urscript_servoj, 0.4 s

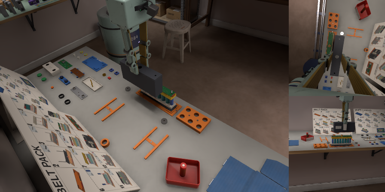R joints 34 30 108 -1 42 -33, 619 -401 211, -1 -1 -100, 1 -100 1, 39. Torso joints 144. Base. Camera 1051 -761 606, -54 46 -71, 71 70 -9
servoj([0.5913, 0.5269, 1.8879, -0.0206, 0.7260, -0.5825])
rq_move(198)
set_torso([0.144])
set_base([0.000, 0.000, 0.0000])

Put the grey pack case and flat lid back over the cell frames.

servoj([0.5158, 0.5243, 1.8833, 0.0019, 0.7364, -0.5255])
rq_move(206)
